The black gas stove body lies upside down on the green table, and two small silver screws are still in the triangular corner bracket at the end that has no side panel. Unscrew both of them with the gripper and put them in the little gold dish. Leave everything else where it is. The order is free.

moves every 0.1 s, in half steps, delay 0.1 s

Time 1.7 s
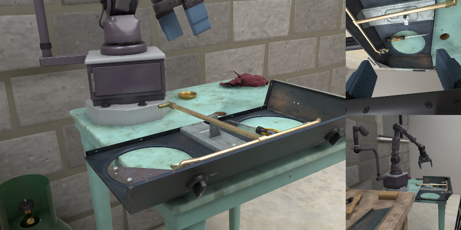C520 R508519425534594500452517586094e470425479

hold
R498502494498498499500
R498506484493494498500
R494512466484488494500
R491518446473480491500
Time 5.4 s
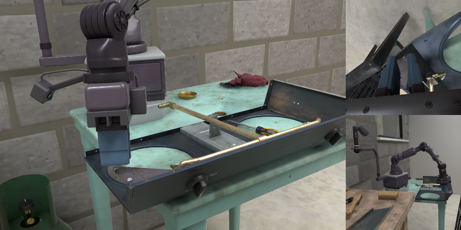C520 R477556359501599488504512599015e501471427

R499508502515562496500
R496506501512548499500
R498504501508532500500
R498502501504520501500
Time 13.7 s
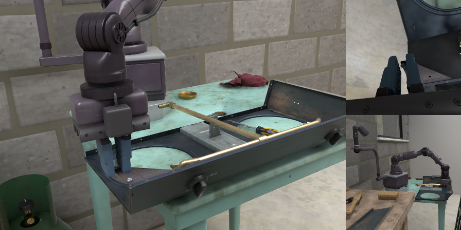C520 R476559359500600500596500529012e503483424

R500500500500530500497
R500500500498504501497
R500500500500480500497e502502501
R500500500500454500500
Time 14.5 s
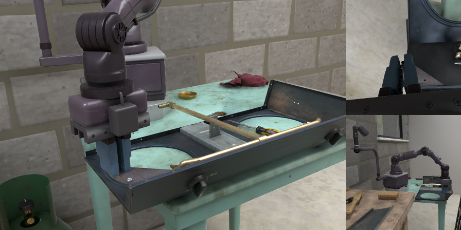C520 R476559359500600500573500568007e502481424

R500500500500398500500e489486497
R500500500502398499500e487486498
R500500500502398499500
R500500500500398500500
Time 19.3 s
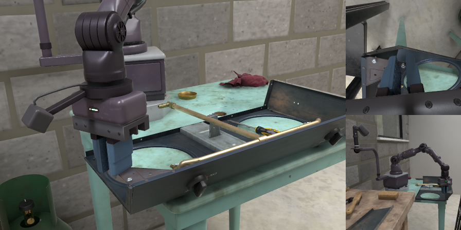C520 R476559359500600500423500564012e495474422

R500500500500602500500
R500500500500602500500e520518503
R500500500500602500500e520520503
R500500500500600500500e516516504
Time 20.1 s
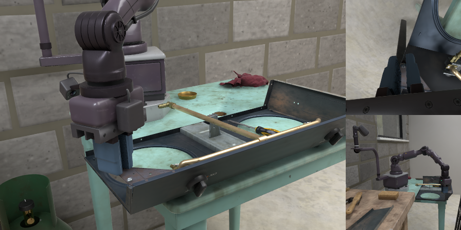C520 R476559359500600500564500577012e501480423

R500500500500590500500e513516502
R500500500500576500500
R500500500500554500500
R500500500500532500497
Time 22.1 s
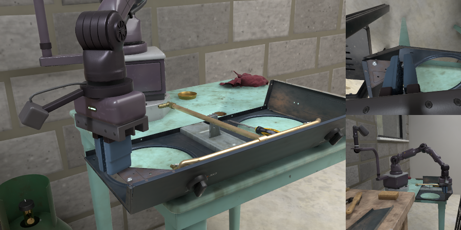C520 R476559359500600500420500560006e495474422

R500500500500398500500e483488499
R500500500500398500500e480488497
R500500500500398500500e479488498
R500500500500398500500e479488498
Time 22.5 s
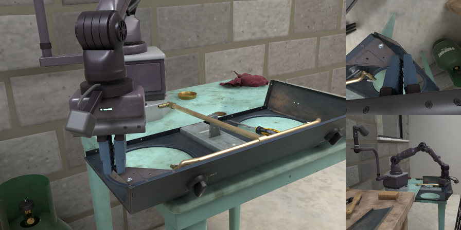C520 R476559359500600500401500486006e491472422

R500500500500400500500e479490498
R500500500500400500500e478490496
R500500500500398500500e476492496
R500500500502398499500e476492496
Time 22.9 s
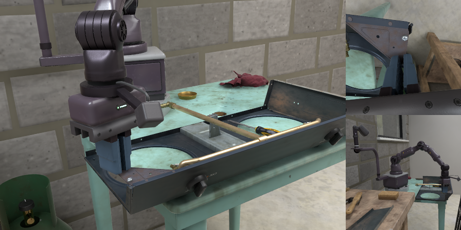C520 R476559359500600500448500415006e485469421

R500500500502398499500e476494496
R500500500500398500500e477492498
R500500500500400500500e477492498
R500500500500402500500e475494499
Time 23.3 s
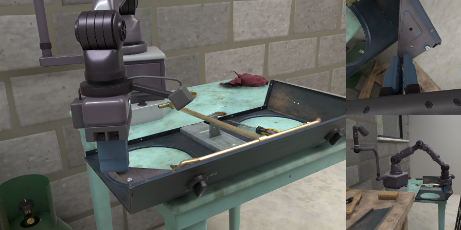C520 R476559359499600500514500401006e481467421

R500500500499410498500e477496498
R500500500500424500500
R500500500500446500500
R500500500500466500500
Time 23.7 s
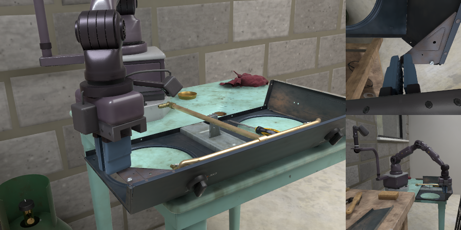C520 R476559359500600500570500428006e476466420

R500500500500484500500
hold
hold
R500500500500512500510
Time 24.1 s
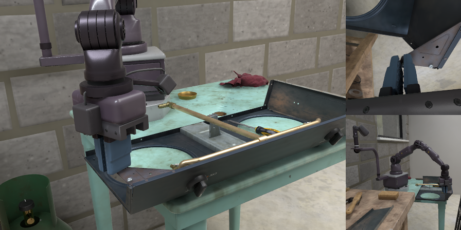C520 R476559359500600500577500436006e475466420

R500500500500526500506
R501502502500546500500
R500502500500566500500
R500500500500584500500
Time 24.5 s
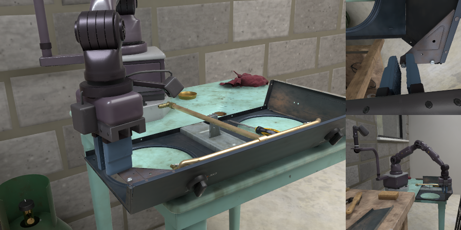C520 R476559359500600500557500418012e476466420

R500500500500596500500
R500500500500600500500
R500500500500602500500e530508502
R500500500500602500500e532510503
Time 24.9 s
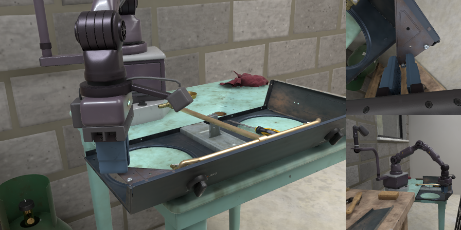C520 R476559359500600500488500401012e481467421

R500500500500602500500
R500500500500602500500
R500500500500600500500
R500500500500600500500
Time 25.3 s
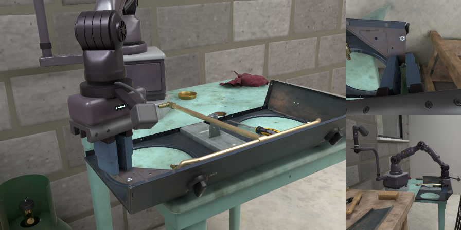C520 R476559359500600500421500439012e487469421

R500500500500602500500
R500500500500602500500e526514503
R500500500500602500500e526516503
R502500499500600500500e521514502
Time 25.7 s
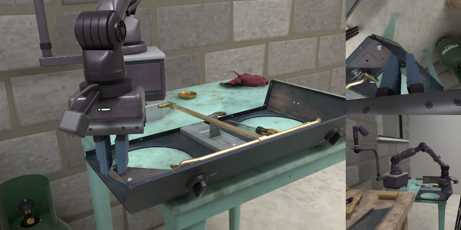C520 R476559359500600500401500512012e492472422

R500500500500600500500e518514503
R500500500500602500500e518512503
R500500500500602500500e518514503
R500500500500602500500e518514503
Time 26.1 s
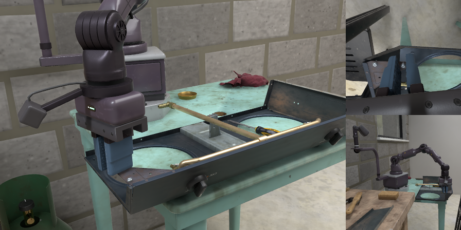C520 R476559359500600500438500578012e496475423

R500500500500602500500e515514502
R500500500500602500500e515514502
R502500499500600500500
R500502500500600500500
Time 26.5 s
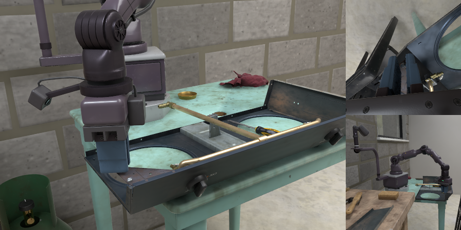C520 R476559359500600500511500599012e500478423

R500500500500602500500
R500500500500602500500
R500500500498600501500e516516504
R498500501500590500500e516516504
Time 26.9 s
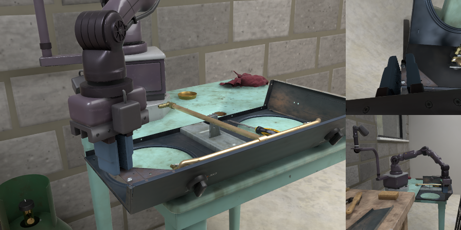C520 R476559359500600500577500563012e502481423

R500500500500576500500
R500500500500554500500
R500500500500532500497
R500500500500504500497
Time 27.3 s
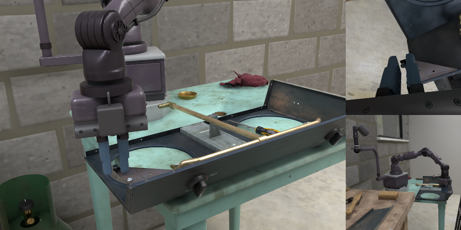C520 R476559359500600500598500518012e504484424

R500500500500480500497
R500500500500454500500
R500500500500432500500
R500500500500416500500e494492500
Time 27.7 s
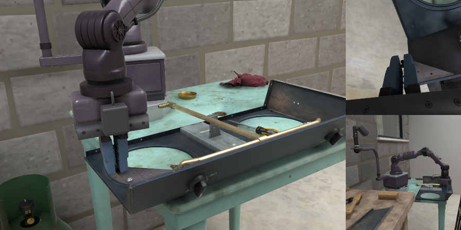C520 R476559359500600500592500540006e503483424

R500500500500404500500e494492500
R500500500500400500500
R500500500500398500500
R500500500500398500500
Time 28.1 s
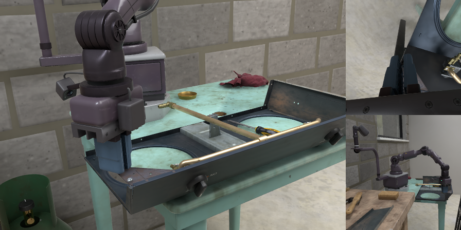C520 R476559359500600500542500591006e501480423

R500500500500398500500
R500500500500398500500e489490499
R500500500500398500500
R500500500500398500500
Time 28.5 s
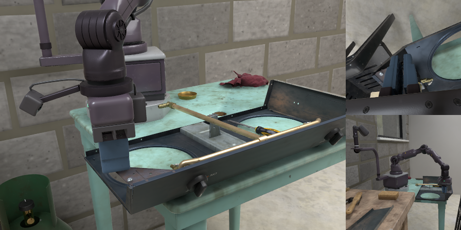C520 R476559359500600500466500594006e498477423

R500500500500400500500
R500500500500400500500
R500500500500398500500e485490498
R500500500500398500500
